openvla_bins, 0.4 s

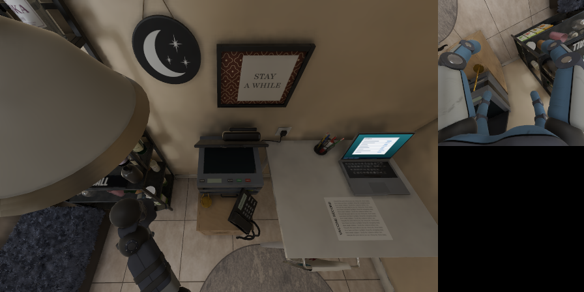R -286 273 625, -20 41 89, -37 -87 32, 132, tips 0 -74 147, 74 0 147, 0 74 147, -74 0 147. Base. Head 0 58. Camera 1043, 0 -53 -85

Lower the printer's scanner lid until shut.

154 75 144 151 140 176 182 128 134 128 117 128 128 128 117 128 139 128 128 128 128 128 128 128
